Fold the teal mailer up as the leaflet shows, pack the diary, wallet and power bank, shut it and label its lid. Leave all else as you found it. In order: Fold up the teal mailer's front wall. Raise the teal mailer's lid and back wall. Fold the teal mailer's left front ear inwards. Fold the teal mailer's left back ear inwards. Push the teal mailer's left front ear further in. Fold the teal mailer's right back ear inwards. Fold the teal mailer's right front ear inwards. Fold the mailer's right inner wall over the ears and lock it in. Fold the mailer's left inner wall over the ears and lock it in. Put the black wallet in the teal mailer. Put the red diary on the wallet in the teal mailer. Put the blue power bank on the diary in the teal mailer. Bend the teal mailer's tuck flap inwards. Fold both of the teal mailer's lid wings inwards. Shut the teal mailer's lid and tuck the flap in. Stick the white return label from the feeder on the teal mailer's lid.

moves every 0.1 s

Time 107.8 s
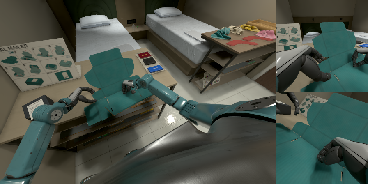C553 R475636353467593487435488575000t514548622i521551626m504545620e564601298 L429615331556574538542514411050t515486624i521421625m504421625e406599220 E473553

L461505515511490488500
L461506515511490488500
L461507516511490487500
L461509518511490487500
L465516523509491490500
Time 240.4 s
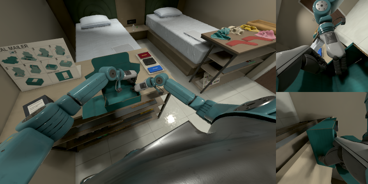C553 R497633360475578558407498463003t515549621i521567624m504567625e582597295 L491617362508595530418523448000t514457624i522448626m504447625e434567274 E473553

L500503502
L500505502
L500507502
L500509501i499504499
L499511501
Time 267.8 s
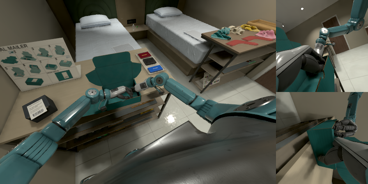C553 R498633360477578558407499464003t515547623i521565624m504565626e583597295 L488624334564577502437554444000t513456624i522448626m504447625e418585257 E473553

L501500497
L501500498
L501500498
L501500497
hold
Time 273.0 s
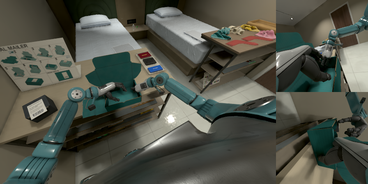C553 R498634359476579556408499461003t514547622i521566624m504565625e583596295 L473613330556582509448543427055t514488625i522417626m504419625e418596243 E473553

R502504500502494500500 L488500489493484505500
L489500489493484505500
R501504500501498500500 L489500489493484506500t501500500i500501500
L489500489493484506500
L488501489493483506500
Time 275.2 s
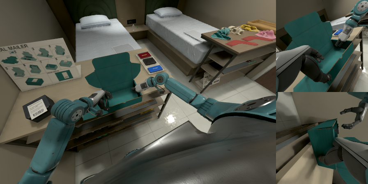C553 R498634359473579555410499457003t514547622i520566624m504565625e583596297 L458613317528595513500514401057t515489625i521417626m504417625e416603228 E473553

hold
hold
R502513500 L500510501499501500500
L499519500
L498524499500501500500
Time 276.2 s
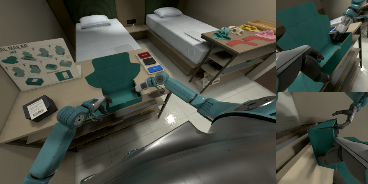C553 R498634359473579555410499457003t514547622i520566624m504565625e583596297 L455624316528595512497513401057t515489625i521417626m504417625e414604222 E473553

L490501500
L491500500
L494500501
L498499501
L501490502
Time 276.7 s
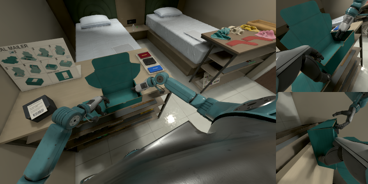C553 R498634359473579555410499457003t514547622i520566624m504565625e583596297 L451625316528595512497513401057t515489625i521417626m504417625e412603221 E473553

L501480502
L496475502499499498500
L487478500498497495500
L472485498497495491500
L459493495497493487500
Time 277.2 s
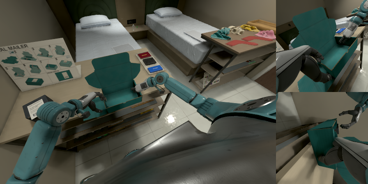C553 R498634359473579555410498457003t514547622i520566624m504565625e583596297 L448615315533594511501512401057t515489625i521417626m504417625e408600223 E473553

L452498494496492485500
L453499494496492485500
L462499496497493488500
L472499497498494491500
L484500499
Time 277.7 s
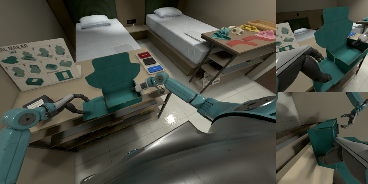C553 R498634359473579555410498457003t514547622i520566624m504565625e583596297 L426612312554583512517504402057t515489625i521417626m504417625e400597214 E473553

hold
L500501501499500500500
hold
hold
L493507490500499498500t500506500i500494500m500494500
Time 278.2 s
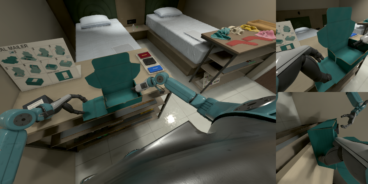C553 R498634359473579555410498457003t514547622i520566624m504565625e583596297 L424612312555583512518502402057t515489625i521417626m504417625e400596214 E473553

L485514477500499495500t500512500i500488500m500489500
L478519467501499492500t500514500i500487500m500487500
L476522462501499491500
L475525460500498490500
L476527462500498489500
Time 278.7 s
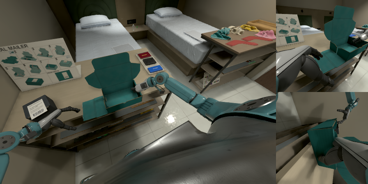C553 R498634359473579555410498457003t514547622i520566624m504565625e583596297 L414622295565574514521501402086t515504625i521403626m504403625e399595194 E473553

L483532472501499489500
L491537484501500489500
L499539495502500490500
L506537502502500491500
L513526507501500494500
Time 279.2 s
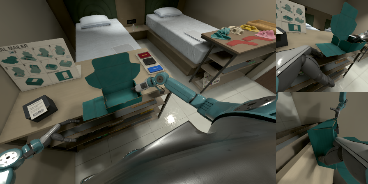C553 R498634359473579555410498457003t514547622i520566624m504565625e583596297 L410637286577561517522500402086t515505625i521403626m504403625e406599191 E473553

L519514511500500497500
L521503513
L520495513
L513485510500501501500
L506477508500501503500
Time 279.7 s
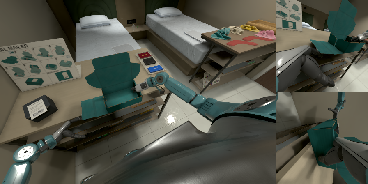C553 R498634359473579555410498457003t514547622i520566624m504565625e583596297 L420640292580558517521500402086t515504625i521403626m504403625e409602193 E473553

L502473509500502506500
R502513500 L503472511500503508500i500499499
L504473514501503511500
L506475516501501514500
L509478516502499515500
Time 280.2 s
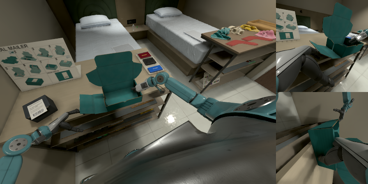C553 R499634360472579555410498457003t514547622i520566624m504565625e583595297 L421626297569571515518504402086t515504625i521403625m504403625e403598195 E473553

L512481516503497516500i500499500
L514484514505494516500
L515488512506493515500
L513492509506494512500
L509495507504495509500
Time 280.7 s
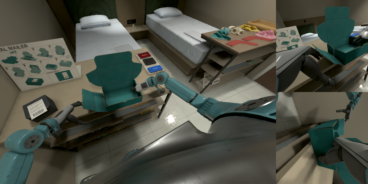C553 R498634360472579555410498457003t514547622i520566624m504565625e583595297 L427619304546584528524518405087t515504625i521402625m504403625e407601198 E473553

L505498505502497505500
Li501499500
L500501501
hold
hold
Li500500501
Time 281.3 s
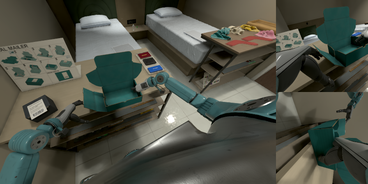C553 R498634360472579555410498457003t514547622i520566624m504565625e583595297 L428618305542586530526521406087t515504625i521402625m504403625e409603198 E473553

Li500501501
L500501502
hold
hold
Li501500499
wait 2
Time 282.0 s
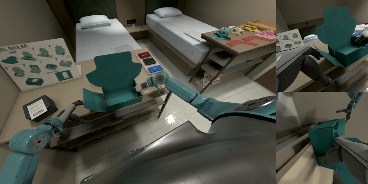C553 R498634360472579555410498457003t514547622i520566624m504565625e583595297 L428618305542586530526521406086t515504625i521404626m504403625e409603198 E473553

L502498507501502505500
L504496513503504510500
L506493517504506514500
L507492519504507516500i500499500
L508492519505509516500
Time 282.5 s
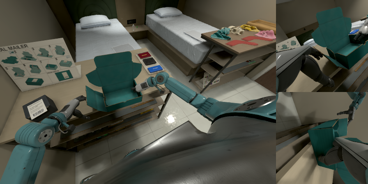C553 R498634360472579555410498457003t514547622i520566624m504565625e583595297 L430616311528590532514529405086t515504625i521403625m504403625e409603205 E473553

L509493517505510516500i500498500
L510494514505511514500
L511495513506513513500
L511496512506514512500
L512497512505513513500
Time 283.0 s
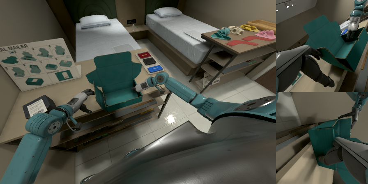C553 R498634360472579555410498457003t514547622i520566624m504565625e583595297 L435612318512592538485539409086t515504625i521403626m504403625e405600213 E473553

L515498513504513513500
L516499514503513514500
L516500515502512514500
L516502515502512514500
L514506514502513513500i501497499
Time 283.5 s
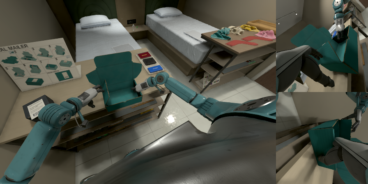C553 R499634360472579555410498457003t514547622i520566624m504565625e583595297 L442612325497591542456537418086t515504625i520405626m504403625e404597223 E473553

L512510514501514513500
L509511513500514513500i501496499
L507511512500514513500
L504510511500514514500i501497499
L502510511499513514500
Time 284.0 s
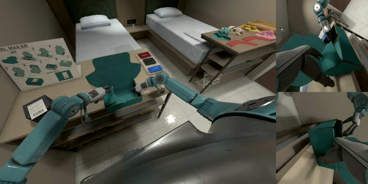C553 R498634360473579555409499458003t514547622i520566624m504565625e583596297 L446616331488588545432526432087t515504625i521402625m504403625e401592232 E473553

L500512511498514512500i501499500
L499514511497515511500
L496515510497516510500i501501501
L495516510496516509500
L494514508497513507500i501502501
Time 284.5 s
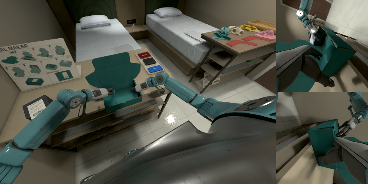C553 R498634360473579555409499458003t514547622i520566624m504565625e583596297 L445623336482587547411506455088t515504625i522400625m504403625e399584242 E473553

L495511506497510505500
L496507504498505503500i500503500
hold
L499502501500500501500
Li499503501
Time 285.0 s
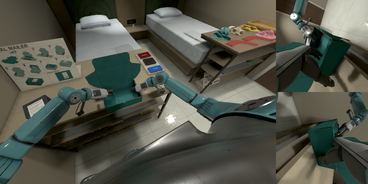C553 R498634359473579555409499458003t514547622i520566624m504565625e583596297 L443625337482587547407500464087t515504625i522401625m504403625e399582244 E473553

Li499504501
L499503503t500496500i499504501m500505500
L498505504i500502501
L498506504m500505500
L499506504t500497499i500501500m500505500
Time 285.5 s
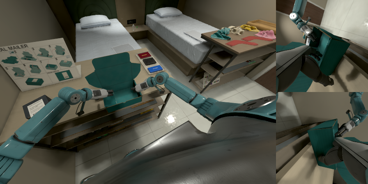C553 R498634360473579555409499458003t514547622i520566624m504565625e583596297 L443626338482587547407500464081t515501625i521401625m504408625e399582244 E473553

L500506503t500496500i500501500m500505500
L500506502t500496500m500505500
L500506502t500495500m500499500
L500506502m500499500
L500505501t500496500
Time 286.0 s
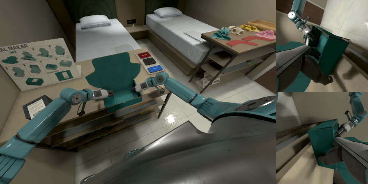C553 R498634360473579555409499458003t514547622i520566624m504565625e583596297 L443628338482587547407500464074t515495624i521401625m504410625e400583245 E473553

L500505501t500495500
L500506501500500501500
L500506501501500501500t500496500
L500505500501500501500t500496500
L500504500502500501500t500496500
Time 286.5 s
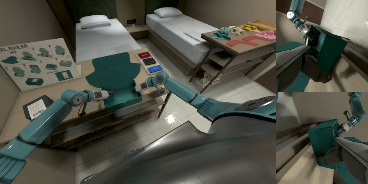C553 R498634359473579555409499458003t514547622i520566624m504565625e583596297 L443630338482586548407500464068t515489624i521401625m504410625e400584244 E473553

L501504501502500501500
L501504501502500501500t500497500
L501505501502500502500
L500505501502500502500t500498500
L500504501502500501500t500498500
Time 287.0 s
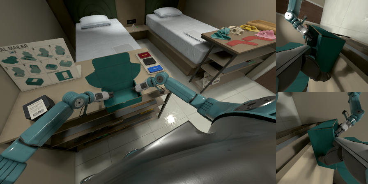C553 R498634359473579555409499458003t514547622i520566624m504565625e583596297 L443631338480583552407500464064t515485624i521401625m504410625e400585242 E473553

L500503501502500501500t500498500
L500503501502500501500t500498500
L500503501502500501500t500498500
L500503501502500501500
L500503501502500502500t500498500
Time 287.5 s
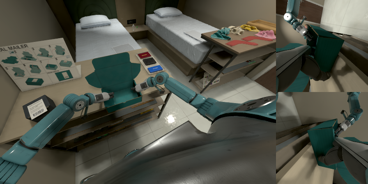C553 R498634359473579555409499458003t514547622i520566624m504565625e583596297 L443632338479580556407501464061t515482624i521401625m504410625e400586241 E473553

L500503501502500502500t500499500i500504501m501502500
L500502501502500501500t500497499i500506501
L500502501t500497499m500503500
hold
Lt500498500i500504500m500502500
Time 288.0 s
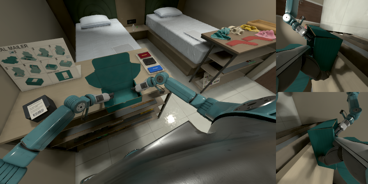C553 R498634359473579555409499458003t514547622i520566624m504565625e583596297 L443632338478579558407500464055t516478624i521404626m504412625e401587240 E473553

Li500505500m500502500
Lt500498500m500502500
Lt500498500i500504501m500503500
Lt500498500i500504501
hold
